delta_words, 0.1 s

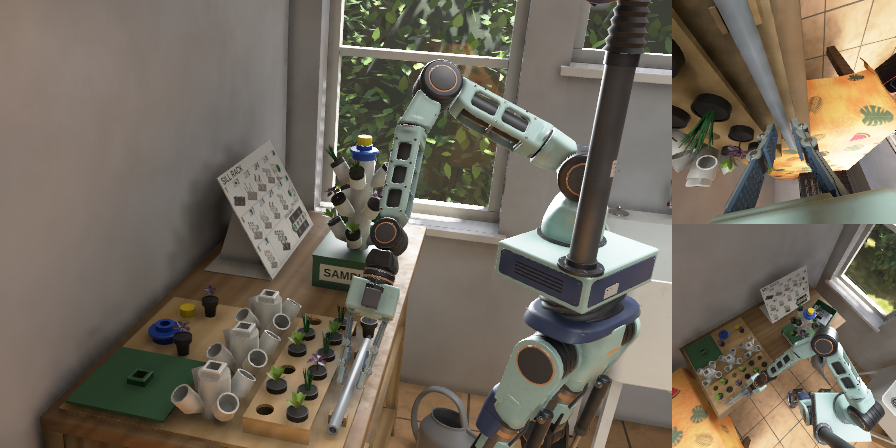R 68 733 1095, -23 79 -56, 97 12 -23, 26. Base. Camera 790, 2 36 93, 100 -5 0

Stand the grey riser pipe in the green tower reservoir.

R left 4 down 14 near 10 tipaway 0
